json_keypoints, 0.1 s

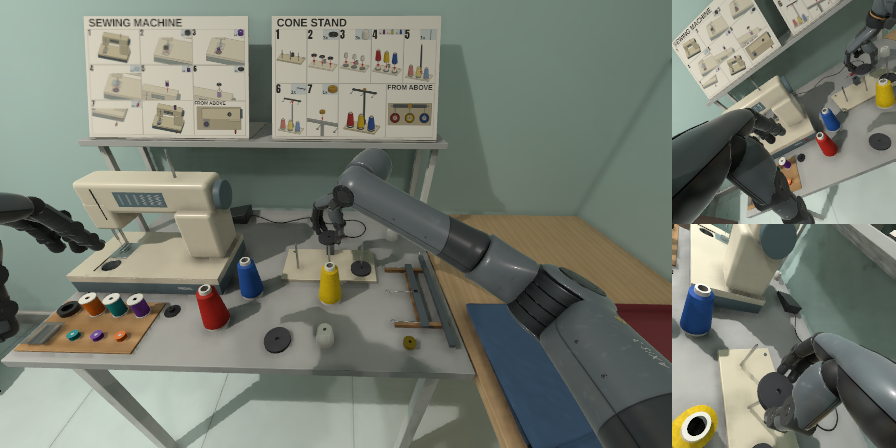R 676 -15 137, -2 -1 -100, 76 65 -2, 45, tips 17 14 124, 26 76 125, 6 76 125, -14 43 57. L 360 300 318, 6 -4 -100, -100 -7 -5, 96, tips 17 13 122, 29 -106 123, 6 -107 125, -18 -107 121. Base. Head -3 34. Camera 139 -4 528, 83 -5 -56, -5 -100 0
{"right": {"points": [677.7, -13.9, 257.3, 651.0, -36.1, 137.9, 700.5, 6.2, 136.7], "thumb": [17.2, 14.5, 123.6], "index": [26.2, 76.4, 124.9], "middle": [5.6, 75.8, 124.7], "ring": [-13.6, 42.8, 56.7]}, "left": {"points": [353.7, 305.2, 438.1, 302.5, 295.7, 315.4, 418.1, 304.3, 321.5], "thumb": [16.8, 12.7, 122.0], "index": [29.1, -106.0, 123.5], "middle": [5.6, -106.9, 124.6], "ring": [-18.0, -107.0, 121.0]}, "base": [0.0, 0.0, 0.000], "head": [-0.054, 0.593]}

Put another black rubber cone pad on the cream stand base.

{"right": {"points": [679.4, -13.9, 252.5, 659.5, -31.0, 132.7, 698.0, 1.8, 132.3], "thumb": [18.5, 28.1, 121.7], "index": [26.2, 69.9, 123.9], "middle": [5.6, 70.6, 123.6], "ring": [-13.5, 42.9, 56.7]}, "left": {"points": [353.0, 304.3, 438.6, 301.9, 294.9, 315.9, 417.5, 303.4, 322.0]}, "base": [0.1, 0.0, 0.000]}
